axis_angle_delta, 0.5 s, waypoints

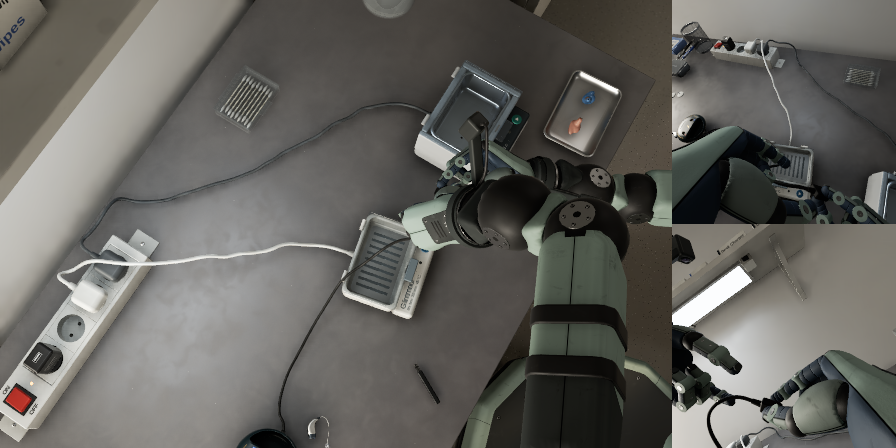R 483 297 182, -30 95 6, 92 28 29, 0, tips 12 32 105, 13 48 106, 5 38 54, -8 35 48. L 460 326 225, 44 -35 -83, 15 -88 45, 25, tips 13 -13 104, 12 -66 105, 6 -36 62, -8 -34 55. Camera 258 506 1037, 24 -7 -97, -23 -97 1

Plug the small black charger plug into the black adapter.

right position: -0.3 -0.3 -0.1; rotation: -0.14 0.89 -0.43 19.8; thumb: 0.1 0.9 -0.3; index: 0.1 -0.8 -0.3; middle: 0.0 0.0 0.0; ring: 0.0 0.0 0.0
left position: -0.3 -0.7 -1.0; rotation: 0.24 -0.89 0.38 14.9; thumb: 0.0 0.0 0.0; index: 0.0 0.0 0.0; middle: 0.0 0.0 0.0; ring: 0.0 0.0 0.0
